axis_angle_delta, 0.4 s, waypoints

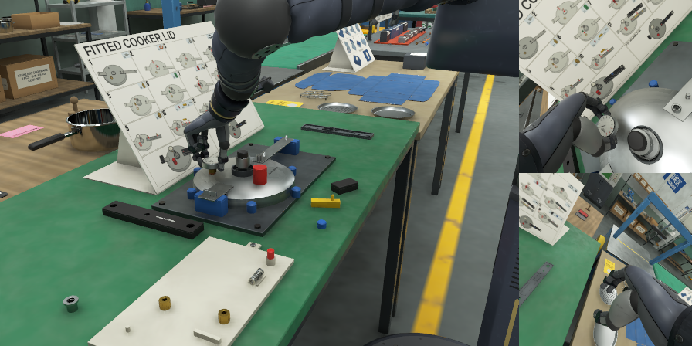R 418 -436 312, 0 0 -100, 100 0 0, 40, tips 15 19 124, 24 75 125, 6 74 125, -10 40 66, -21 39 60. L 504 280 70, 0 1 -100, -99 10 0, 36, tips 15 -21 124, 23 -72 125, 6 -72 125, -9 -41 57, -21 -41 51. Camera -138 1005 457, 53 -75 -39, -82 -58 -1

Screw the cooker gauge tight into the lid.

right position: 0.0 0.0 0.0; rotation: 0.51 0.52 0.68 0.5; gripper: 4.1; thumb: 0.0 0.0 0.0; ring: 0.0 0.0 -0.1; little: 0.0 0.0 0.0
left position: 0.0 0.0 0.0; rotation: -0.02 0.00 -1.00 27.0; gripper: 2.2; thumb: 0.1 -2.0 -0.5; index: -0.1 1.1 -0.2; middle: 0.0 0.9 -0.3; ring: -0.1 0.0 -0.1; little: 0.1 0.1 0.1
